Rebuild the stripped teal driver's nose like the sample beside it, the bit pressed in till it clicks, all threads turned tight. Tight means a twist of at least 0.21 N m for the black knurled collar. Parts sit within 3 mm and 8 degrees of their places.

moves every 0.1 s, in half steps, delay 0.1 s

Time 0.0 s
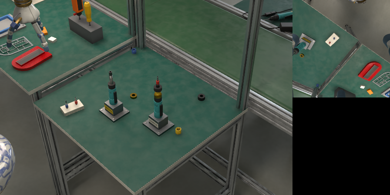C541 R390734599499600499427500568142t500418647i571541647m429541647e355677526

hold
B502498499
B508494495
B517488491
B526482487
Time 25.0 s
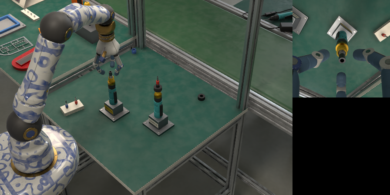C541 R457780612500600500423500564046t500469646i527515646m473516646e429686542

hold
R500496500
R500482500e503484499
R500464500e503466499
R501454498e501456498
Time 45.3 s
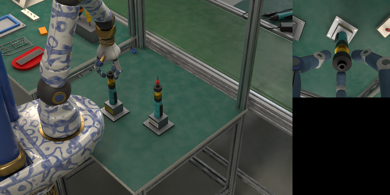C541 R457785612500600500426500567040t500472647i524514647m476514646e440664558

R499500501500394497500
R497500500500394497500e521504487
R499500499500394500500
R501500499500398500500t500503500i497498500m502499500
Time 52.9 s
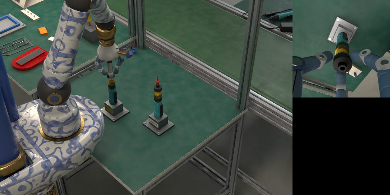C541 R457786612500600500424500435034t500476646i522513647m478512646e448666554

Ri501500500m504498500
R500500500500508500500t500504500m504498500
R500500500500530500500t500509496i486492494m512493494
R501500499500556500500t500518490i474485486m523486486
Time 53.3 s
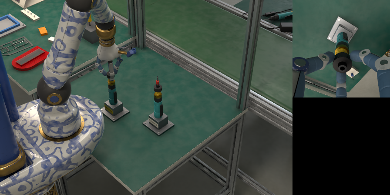C541 R457786612500600500425500434030t500479647i522513647m481511647e448666554

R501500499500584500500t500519490i474486486m523486485
R501498499500602500500
R500498500500610500500t500520489i473485483m526486483
R500498500501610501500t500522487i470484480m528484480
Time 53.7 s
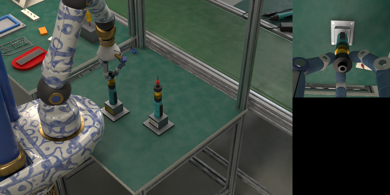C541 R457786612500600500401500485025t500481646i520511646m482509646e444665556

R500498500501610501500t500525485i467482477m531483477
R500498500500612500500
R499498501500612500500
R499498501501612501500m530484478
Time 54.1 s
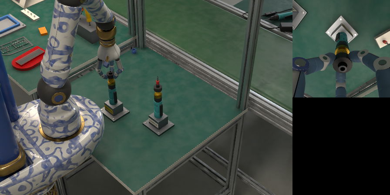C541 R457786612500600500416500554025t500481646i520511646m483509646e440664558

R499498501501612501500
R499498501500610500500
R499498501500610500500
R499498504501612501500
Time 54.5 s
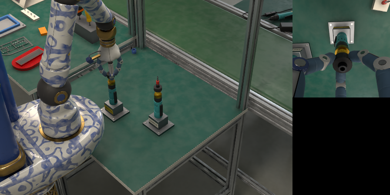C541 R457786611500600500493500600025t500481646i520510646m483509646e437664560

R499498504503612500500
R499498504501612499500
R499498504500612500500
R500498506501610501500
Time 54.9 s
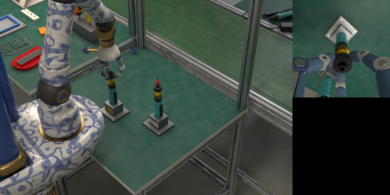C541 R457786611500600500561500579025t500481646i520510646m483508646e435664561

R500498506503610500500
R501498504501612499500
R501498504500612500500
R501498504501610501500
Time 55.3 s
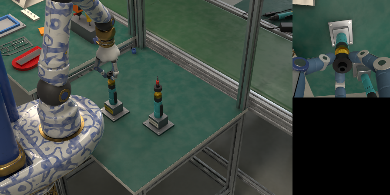C541 R456786611500600500600500499025t500481646i519511646m482508646e433664562

R501498504503612500500i469482478m532486478
R501498504501612499500
R501498504500612500500
R503498503501610501500
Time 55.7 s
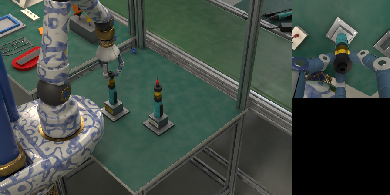C541 R456786612500600500567500426025t500481645i519511646m482509646e431663563

R503498503501610501500
R503496503500604500500
R501496501500566500500
R501498501501524499500
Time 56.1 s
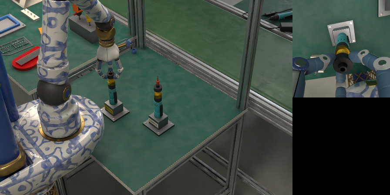C541 R456786612499600500502500400025t500482645i520511646m483509646e430664564

hold
R501496501500500500500t500521488i470483481m529486481
Rt500524486i467482477m531485477
hold
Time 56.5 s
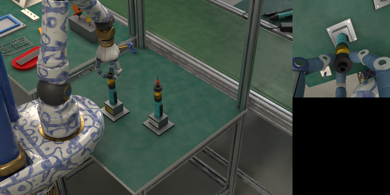C541 R456786612500600500482500402025t500482645i520511646m483509646e429664564

Rt500518490i474486484m525488484
R503498500500496500500t500506497i491495496m509496496
R503498500500492500500t500499500i501500500m500500501
R500498500501482499500t500499500i501500500m499500500
R500498500501464499500t500498500i502500500m499501500
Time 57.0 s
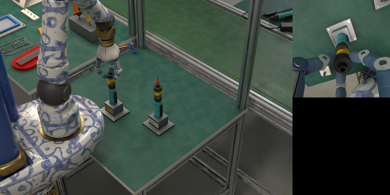C541 R456786612500600500484500401027t500480645i520512647m481510646e429664564

R501500499500432500500t500498500i502500500
R501500499499404499500t500495500i504501500m497503499
R501500499499392499500t500495501i503502500m496504500
R500498497500390500500t500495501i501501500m496504500
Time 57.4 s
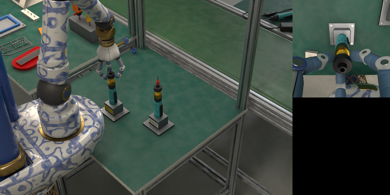C541 R457786612500600500530500405033t500478646i523513647m478511647e430663563

R501500499500390500500m498502500
R500500500499390499500
R500500500499390499500t500499500e516500493
R501500499500390500500
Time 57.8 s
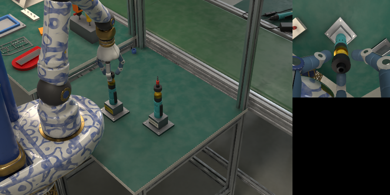C541 R457786612500600500590500457040t500473647i524514647m475514646e431663563

R501500499500390500500
R500500500499390499500
R500498500499390499500
R501498499500390500500
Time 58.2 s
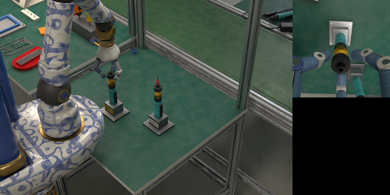C541 R457786612500600500593500536040t500472646i524514647m475514646e434663561

R501500501500390500500
R501500501499390499500
R500500500499390499500
R500500500499390499500
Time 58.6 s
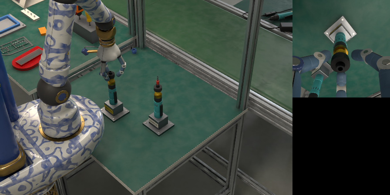C541 R457786612500600500538500593040t500472646i524514647m475514646e436664560

R500500500499390499500
R501500501499390499500
R500500500500390500500
R499498501500390500500
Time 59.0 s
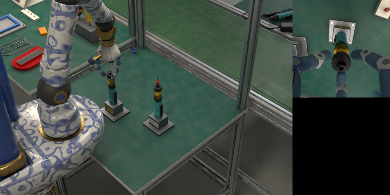C541 R457786612500600500458500591040t500472646i524514647m475514646e439664559

R500498500499390499500
R500500500499390499500
R500500500499390499500
R499500499500390500500
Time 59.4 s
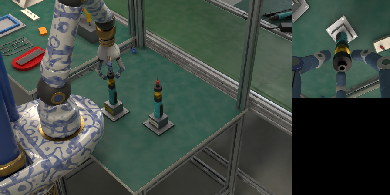C541 R457786612500600500405500531040t500472646i524514647m475514646e442665558

R499500499500390500500e528508486
R500500500500394500500t500503500i497499500m502499500
R500500500500416500500t500505500i495498500m504498500
R500500500500442500500i495498500
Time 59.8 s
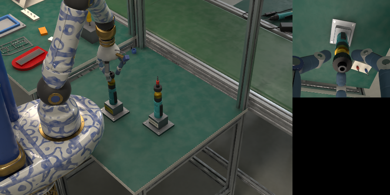C541 R457786612500600500412500453039t500473646i524514647m476514646e447666555

R497500500500472500500t500505500i495497500m504498500
Rt500505500i500499499m504498500
Rt500505500i501499499m504498500
R501500501500508500500t500499500m504498500
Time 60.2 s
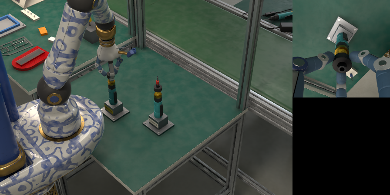C541 R457786612500600500427500431030t500478647i520513647m480512646e449667554

R500500500500530500500t500502499i498498499m501499499
R500500500500556500500t500512494i485491493m512492493
R501500499500582500500t500520490i475486486m521486486
R501498499500602500500t500520490i474487486m522486486
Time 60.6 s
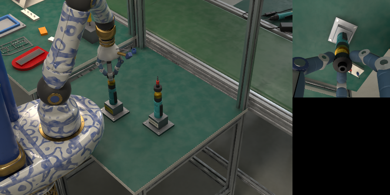C541 R457786612500600500418500443029t500479647i522512646m482511646e448666555

R500498500500610500500t500520490i474487485m523485486
R500498500501612501500t500523488i472485483m526484483
R500498500501612501500t500525486i469484480m528482480
R500498500500612500500t500526485i467483478m529482478
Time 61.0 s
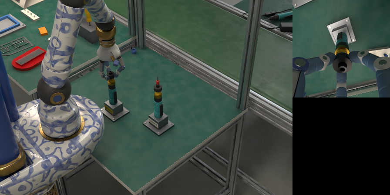C541 R457786612500600500403500524025t500481646i520510646m484510645e442665557

R499498501500612500500i467484478m529481478
R499498501501612501500
R499498501501612501500
R500498503501612501500
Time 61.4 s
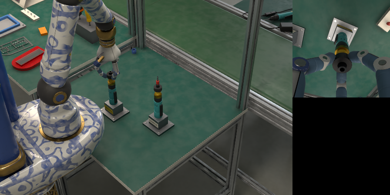C541 R457786612500600500444500583024t500481646i519510646m483510645e439664559

R500498503501612501500
R500498503500612500500
R499498504500612500500
R499498504503612500500
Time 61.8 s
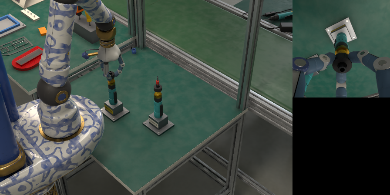C541 R457786611500600500523500597024t500481646i519510646m483510645e436664561

R500498503503610500500
R501498504501612501500
R501498504501612501500
R501498504501612499500
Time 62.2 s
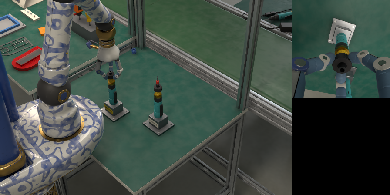C541 R457786611499600500592501539024t500481646i518511645m483509645e434664562

R501498504501612499500
R501498504500612500500
R501498504501612501500
R501498504503612500500
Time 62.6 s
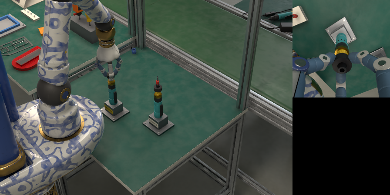C541 R456787612500600500591500458024t500481646i518511645m482509645e432664563

R500498503501612499500
R500498503500612500500
R500498503500610500500
R501498501500604500500
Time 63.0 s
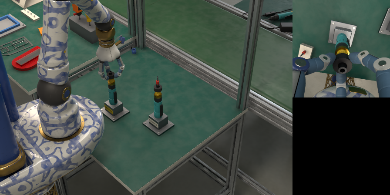C541 R456787612500600500531500405024t500482646i518512646m482510645e430664564

R501498501500566500500
R500498503500524500500
hold
hold
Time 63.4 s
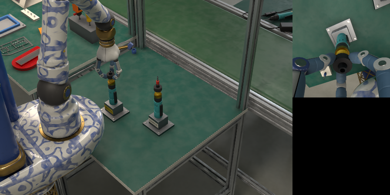C541 R457787612500600500481500402024t500482646i518512646m482510645e429664565

Rt500519490i475485485m524486484
R500498500500492500500t500507497i491495496m509495496
R500498500500480500500t500499500i500501500m499500500
R500498500500462500500t500499500i501500500m499500500
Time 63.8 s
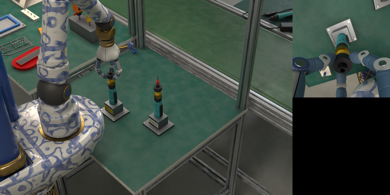C541 R457786612500600500485500401026t500481646i519513646m482511646e429664565

R500498500501432499500t500498500i501500500m499501500
R500500500501404499500t500498500i502500500m499501500
R501500499499390499500t500494500i504501500m497503500
R501500499499388499500t500494500i504501500m497503500
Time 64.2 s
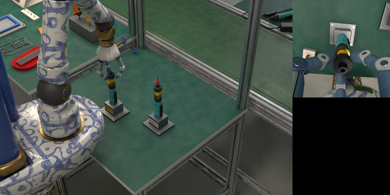C541 R456786612500600500539500408032t500478646i521514646m478512646e430663564

R501500499500388500500i502500500m497503500
R500500497500388500500m499501500
R500500500499388499500t500499500
R500498500499388499500
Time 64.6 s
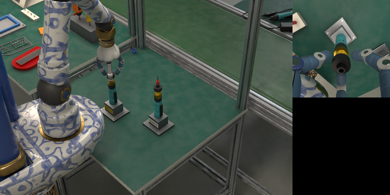C541 R457786612500600500594500467039t500473646i524514647m476514646e432663563

R500498500499388499500e516502493
R501500499500388500500
R501500499500388500500
R500500500499388499500
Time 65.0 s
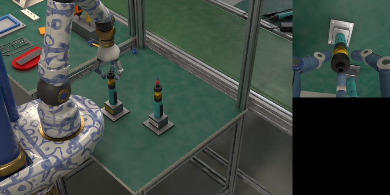C541 R457786612500600500588500547040t500473646i524514647m476514646e434664561

R500500500499388499500
R501500501499388499500
R501500501500388500500
R501500501500388500500
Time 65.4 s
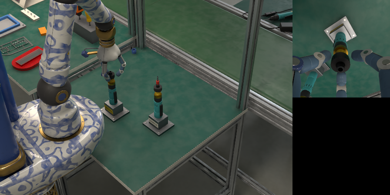C541 R457786612500600500524500597040t500473646i524514647m476514646e436664560

R500498500499388499500
R500498500499388499500
R500500500499390499500
R500500500499390499500
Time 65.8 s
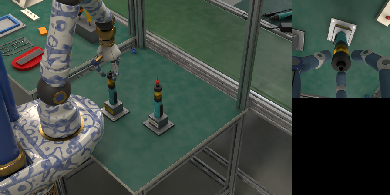C541 R457786612500600500453500588040t500473646i524514647m476514646e439664559

R500500500499388499500
R500500500500388500500
R500500500500388500500
R500500500499388499500e527506487
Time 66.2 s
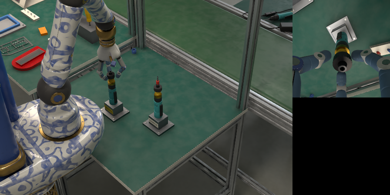C541 R457786612500600500401500515040t500472646i524514647m476514646e442665558

R497500500499388499500
R499500499500394500500t500502500i498498500m502499500
R499500499500416500500t500504500i496497500m504498500
R500500500500442500500
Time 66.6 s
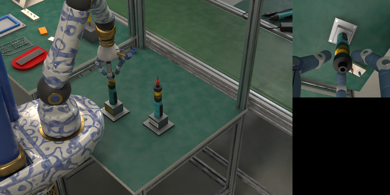C541 R457786612500600500415500447039t500473646i523514647m476514646e448666555

R500500500500470500500t500504500i496498500m504498500
Rt500504501i500500499m504497501
R500500500500502500500i500500499m504497500
R501500501500508500500t500504500i501500500m501499500
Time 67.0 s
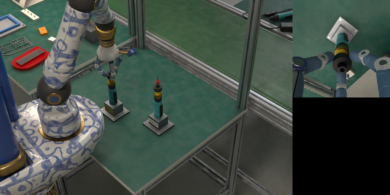C541 R457786612500600500433500426030t500478647i521512647m481511647e450667554

R501500501500530500500t500505498i493496498m507496497
R500500500500556500500t500514493i480488490m519488489
R500500500500580500500t500518490i474485485m525484484
R500498500500598500500
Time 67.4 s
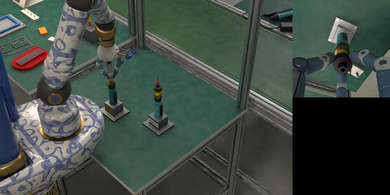C541 R457787612500600500414500448026t500481646i520511646m483511646e449666555

R500498500501606501500t500520489i472486483m526484482
R500498500501606501500t500523487i469485480m528482480
R500498500500606500500t500525485i466483477m530481477
R500498500500606500500
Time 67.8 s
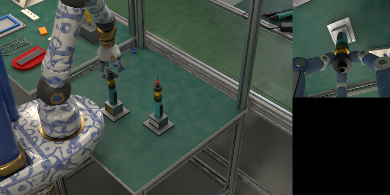C541 R457787612500600500403500523025t500481646i520510646m484510646e444665557

R499498501500606500500i467483477
R500498503501606501500
R500498503501606501500
R500498503500606500500
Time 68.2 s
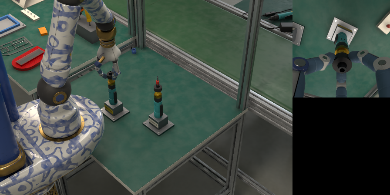C541 R457787612500600500448500585025t500481646i519510646m483510646e440664559

R500498503500606500500
R500498503503606500500
R500498503503606500500
R499498504501606501500i468484478
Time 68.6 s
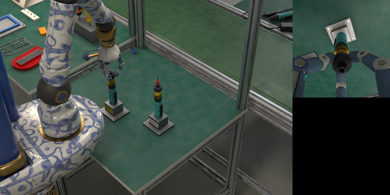C541 R457787612500600500524500597025t500480646i519510646m483509646e437664561

R499498504501606501500
R500498503500606500500
R500498503500608500500
R500498506501608501500
